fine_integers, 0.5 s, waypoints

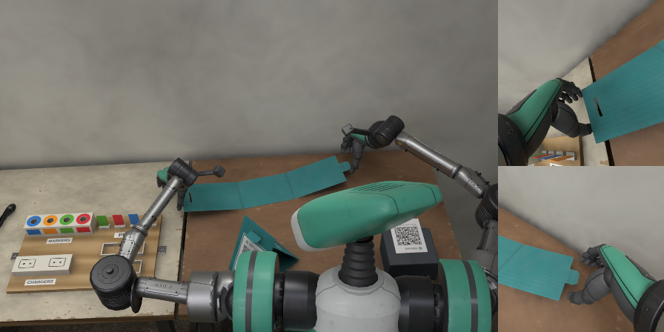R 676 -2 62, -8 28 -96, 97 23 -1, 70, tips 15 4 124, 21 90 126, 4 90 125, -12 90 122, -28 91 108. L 534 484 36, -4 20 -98, -93 -37 -4, 62, tips 15 -8 125, 21 -86 126, 4 -86 125, -12 -86 122, -28 -88 109. Base. Camera -584 77 1247, 71 12 -69, 11 -99 -7
67597,-155,6210,-18048,-22665,-2497,7049,1518,447,12433,2099,8994,12563,408,8999,12531,-1238,9048,12165,-2761,9142,10845,53385,48359,3559,-24775,16713,2191,6229,1496,-831,12486,2098,-8551,12556,407,-8569,12546,-1244,-8625,12181,-2777,-8784,10949,0,0,0

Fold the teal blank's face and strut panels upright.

67436,501,2917,-18050,-22664,-2483,7082,1525,415,12432,2100,9011,12562,404,9059,12531,-1245,9069,12167,-2759,9143,10865,52312,48420,2675,-26949,18105,-2909,7106,1505,-432,12453,2095,-8904,12545,411,-8935,12538,-1241,-8999,12166,-2756,-9177,10834,-17,-3,3
